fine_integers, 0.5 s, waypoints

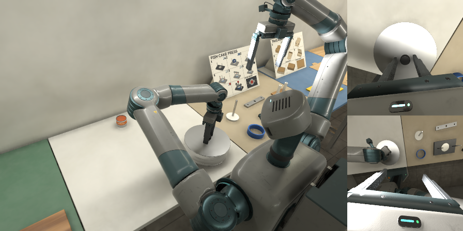R 337 -278 474, 0 0 -100, -34 -94 0, 128. L 426 -129 90, 0 0 -100, 42 -91 0, 56. Camera -117 567 882, 60 -51 -61, -62 -79 5
33695,-27816,47379,-30931,5441,13,12800,42615,-12860,9004,-30656,-6774,41,5571

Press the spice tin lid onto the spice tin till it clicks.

33704,-27810,47369,-30944,5440,9,12800,42122,-10519,15721,-30654,-6767,63,5571
